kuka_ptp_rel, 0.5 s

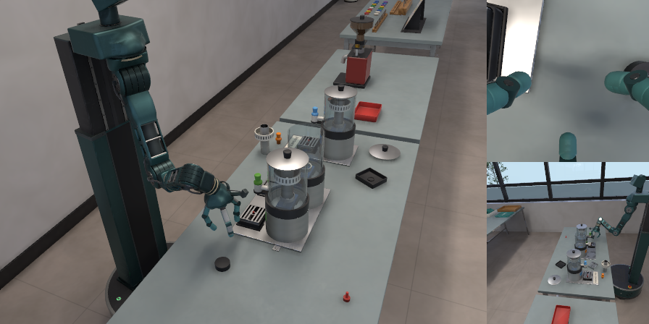R joints 17 14 109 48 -113 97, 474 -28 77, 21 2 -98, -8 -100 -4, 76, tips 0 -46 152, 40 23 152, -40 23 152. Torso joints 633. Base. Camera 1209 -819 1008, -54 65 -54, 79 61 -5

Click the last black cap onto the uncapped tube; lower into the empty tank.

PTP_REL {A1 0.01, A2 0.29, A3 0.55, A4 0.28, A5 -0.56, A6 0.68}
GRIP(76.3)
SET_torso({t1 -15.5})
